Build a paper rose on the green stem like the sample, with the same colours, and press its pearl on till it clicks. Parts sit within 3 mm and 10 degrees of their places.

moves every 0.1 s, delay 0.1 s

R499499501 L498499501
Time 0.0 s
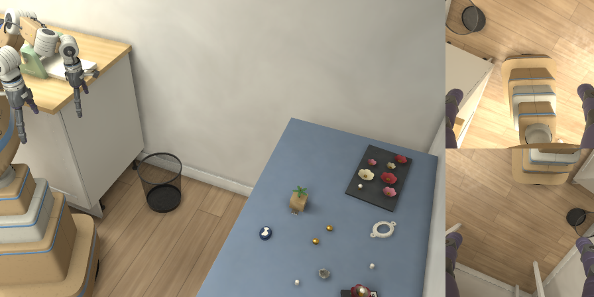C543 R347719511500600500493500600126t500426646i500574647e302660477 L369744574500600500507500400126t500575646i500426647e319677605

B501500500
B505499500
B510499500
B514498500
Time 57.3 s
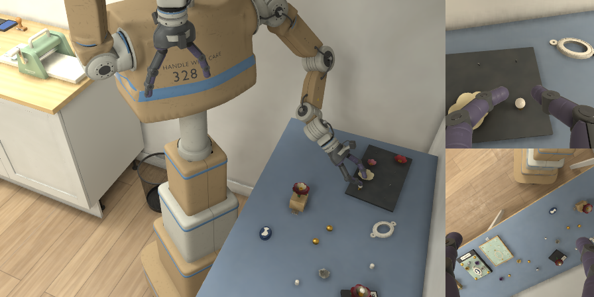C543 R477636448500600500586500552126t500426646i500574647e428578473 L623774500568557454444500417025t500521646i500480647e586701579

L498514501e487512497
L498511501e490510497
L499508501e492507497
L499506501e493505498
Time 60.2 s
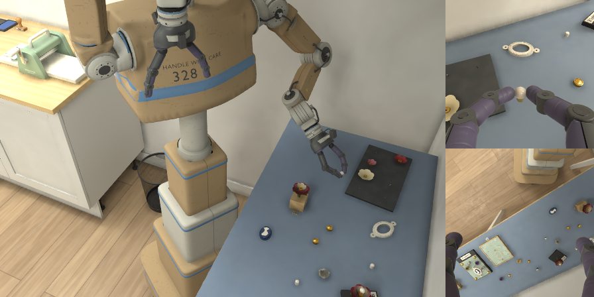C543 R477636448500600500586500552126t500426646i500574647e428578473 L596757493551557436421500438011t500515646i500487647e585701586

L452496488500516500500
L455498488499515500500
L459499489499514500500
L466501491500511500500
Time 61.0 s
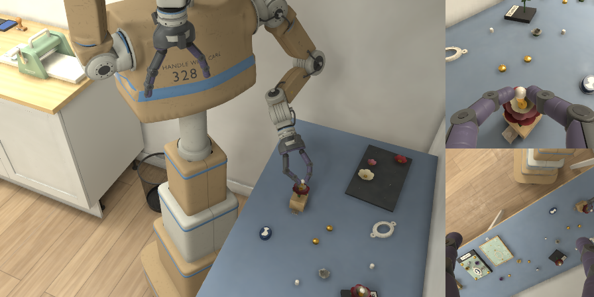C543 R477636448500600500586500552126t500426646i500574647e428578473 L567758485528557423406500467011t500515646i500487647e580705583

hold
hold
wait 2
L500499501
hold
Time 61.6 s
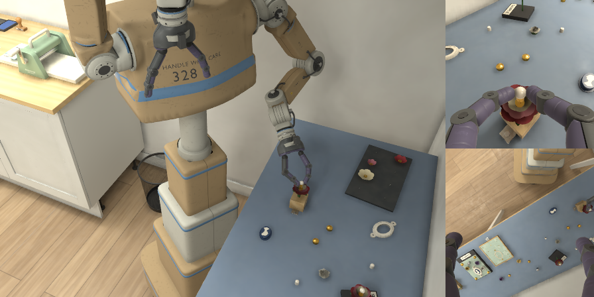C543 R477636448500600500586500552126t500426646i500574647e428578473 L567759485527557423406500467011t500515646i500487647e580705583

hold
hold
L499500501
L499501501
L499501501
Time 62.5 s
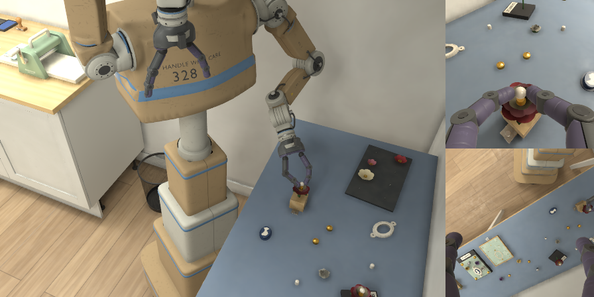C543 R477636448500600500586500552126t500426646i500574647e428578473 L567761485527557423406500467011t500515646i500487647e580705583

L498499501
hold
hold
Li500501500
Lt500499500
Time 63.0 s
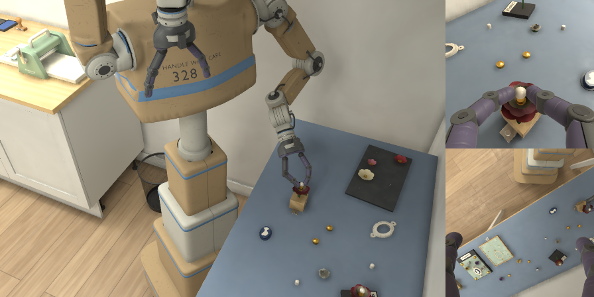C543 R477636448500600500586500552126t500426646i500574647e428578473 L567761485527557423406500467011t500515646i500487647e580705583

Lt500501500i500499500
Lt500504500i500497500
Lt500506500i500495500
Lt500504500i500495500
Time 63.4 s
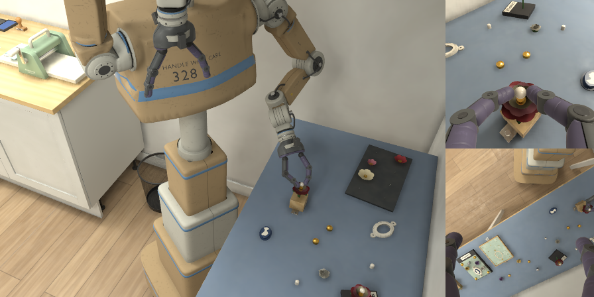C543 R477636448500600500586500552126t500426646i500574647e428578473 L567761485527557423406500467015t500517646i500485647e580705583

hold
hold
L499498500
L499495500
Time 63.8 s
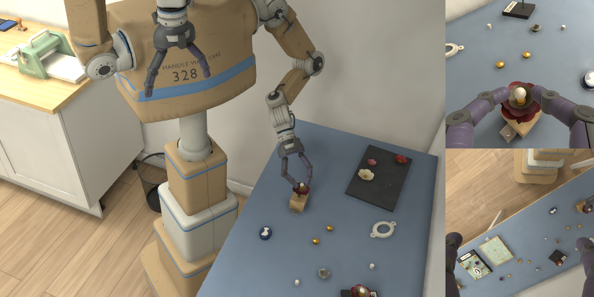C543 R477636448500600500586500552126t500426646i500574647e428578473 L567761485527557423406500467022t500520646i500481647e580705583

L499492501
L499491501
L498491500
L498493500
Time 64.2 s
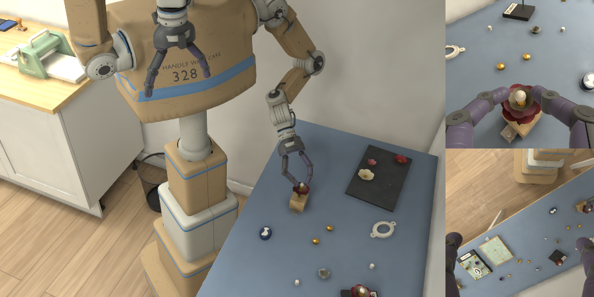C543 R477636448500600500586500552126t500426646i500574647e428578473 L567758485527557423406500467022t500520646i500481647e580705583

hold
hold
L499499501
Lt500495500i500506500
hold
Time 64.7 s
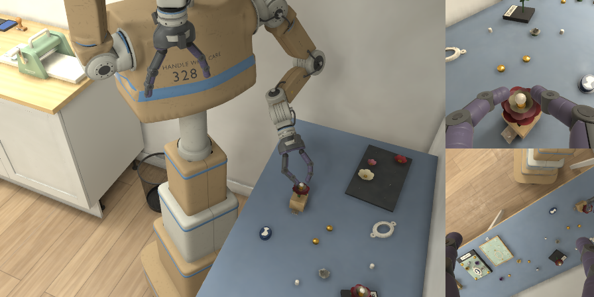C543 R477636448500600500586500552126t500426646i500574647e428578473 L567757485527557423406500467022t500520646i500481647e580705583

Lt500495500i500506500
Lt500495500i500506500
Lt500495500i500506500
Lt500495500i500506500
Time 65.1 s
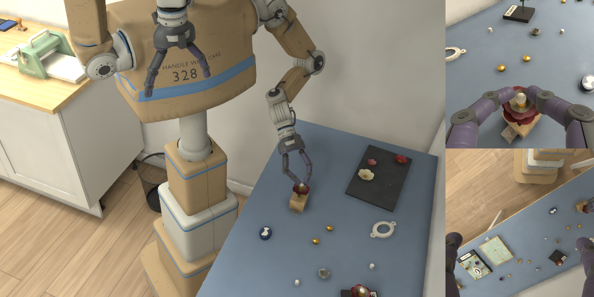C543 R477636448500600500586500552126t500426646i500574647e428578473 L567757485527557423406500467010t500514646i500487647e580705584

Lt500495500i500506500
Lt500495500i500505500
Lt500499500i500502499
L499500501t500492496i500512494
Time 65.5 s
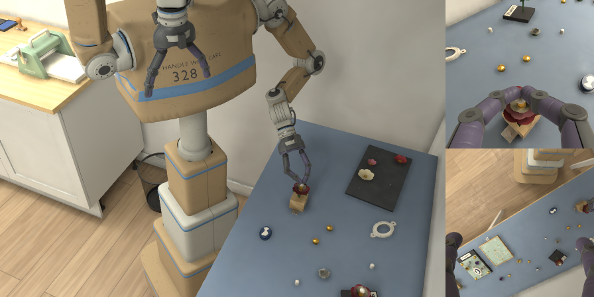C543 R477636448500600500586500552126t500426646i500574647e428578473 L567757485527557423406500467000t500508647i500494648e580705583

L499502501t500483492i500525486
L499504500t500481490i500528484
L499504500t500489495i500518491
L499505500t500482490i500527483
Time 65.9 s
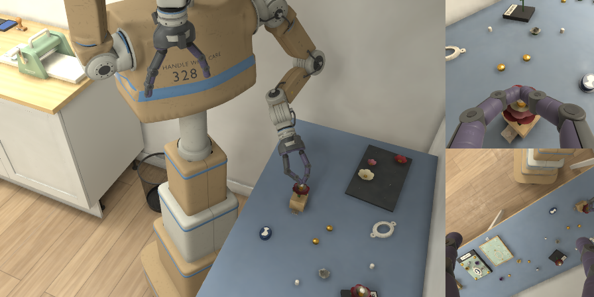C543 R477636448500600500586500552126t500426646i500574647e428578473 L567758485527557422406500467000t500506646i500495646e580705583

L499507500t500475485i500537474
L499507501
L499507501
hold
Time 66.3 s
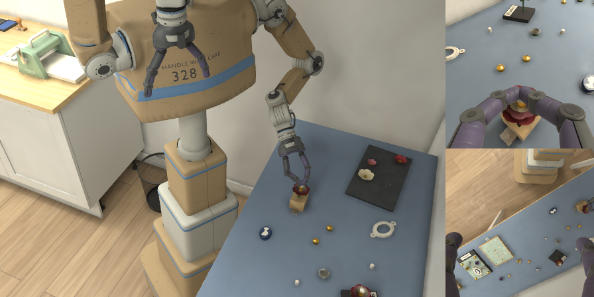C543 R477636448500600500586500552126t500426646i500574647e428578473 L567759485527556422406500467000t500505645i500495646e580705583

hold
L499504503
L499500504
L499498504
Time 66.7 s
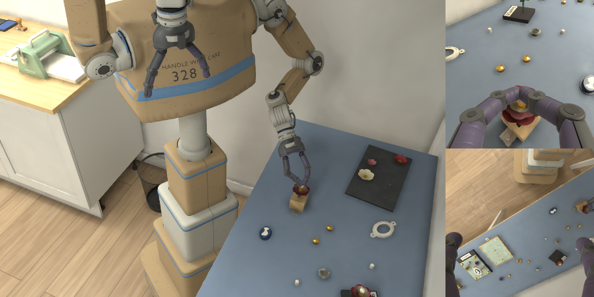C543 R477636448500600500586500552126t500426646i500574647e428578473 L567759485527556422406500467000t500505645i500495646e580705583

L498496503
L498495501
L499495500
L499495500t500478487i500533477
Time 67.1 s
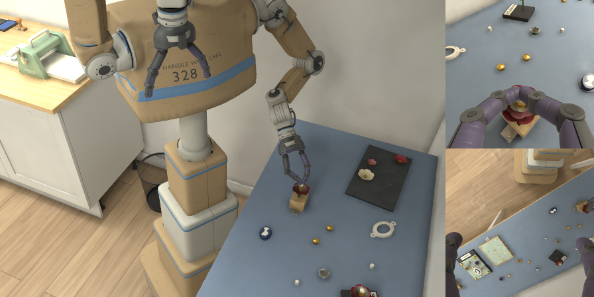C543 R477636448500600500586500552126t500426646i500574647e428578473 L567758485527557423406500467000t500505645i500496646e580705584

Lt500476485i500536474
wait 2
Lt500479487i500532477
Lt500493495i500515490
Lt500510500i500492499
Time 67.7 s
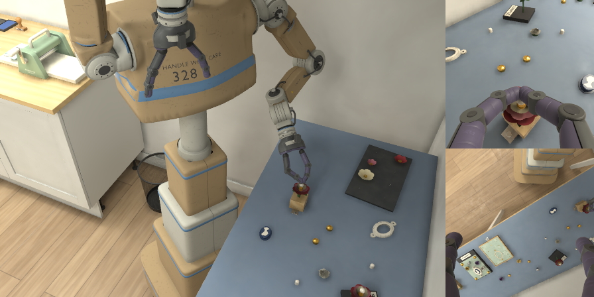C543 R477636448500600500586500552126t500426646i500574647e428578473 L567757485527557423406500467000t500506645i500496646e580705584

Lt500516501i500483501
Li500483502
hold
hold
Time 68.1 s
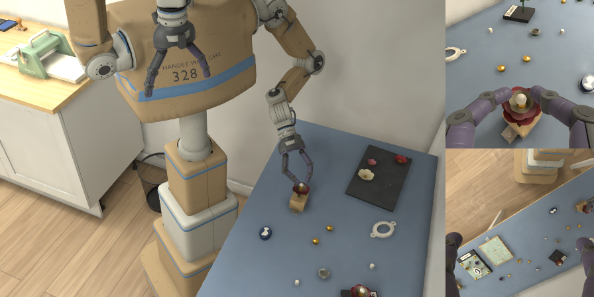C543 R477636448500600500586500552126t500426646i500574647e428578473 L567757485527557423406500467022t500521646i500482647e580705584

hold
hold
Lt500499500i500501500
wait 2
L498492501498500499500t500512500i500488500
L498485503496500499500t500518500i500482500e501498502
L497478504493500498500e501498505
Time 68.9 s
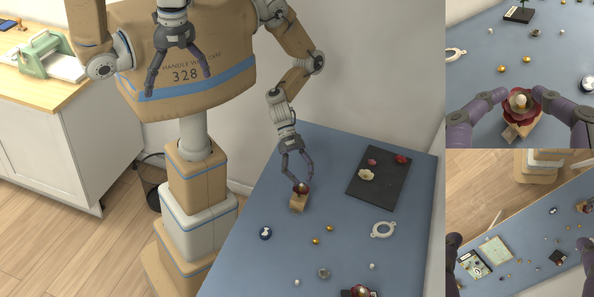C543 R477636448500600500586500552126t500426646i500574647e428578473 L567756485527556422406500467029t500523646i500478647e580705584

L497474504492500497500
L497473505492500496500t500502500
L498473505491500497500
L498478503493500498500
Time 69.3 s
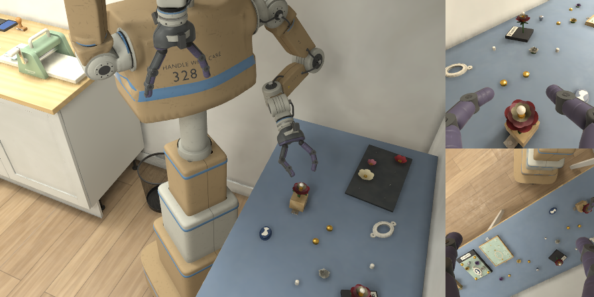C543 R477636448500600500586500552126t500426646i500574647e428578473 L567744487529545416405500467060t500538646i500462647e580704588

L498484502495500498500
L498491501
hold
hold
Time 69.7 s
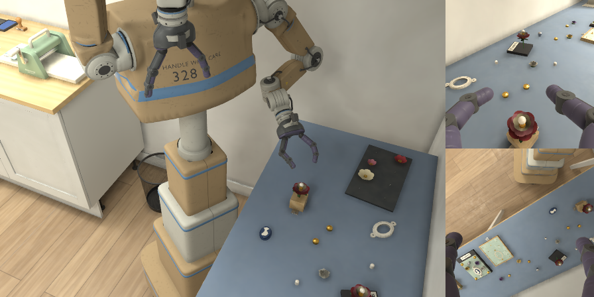C543 R477636448500600500586500552126t500426646i500574647e428578473 L567739488530540413406500467060t500538646i500462647e579704589

hold
hold
hold
L498499501
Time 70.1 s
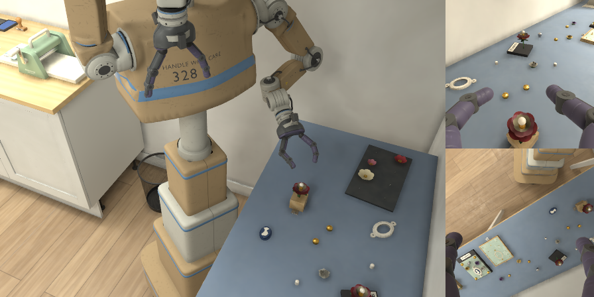C543 R477636448500600500586500552126t500426646i500574647e428578473 L567739488530539413406500467060t500538646i500462647e579704589

hold
hold
hold
hold
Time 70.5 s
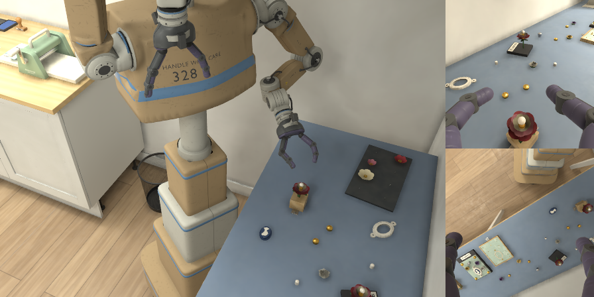C543 R477636448500600500586500552126t500426646i500574647e428578473 L566739488530539413406500467060t500538646i500462647e579704590

done
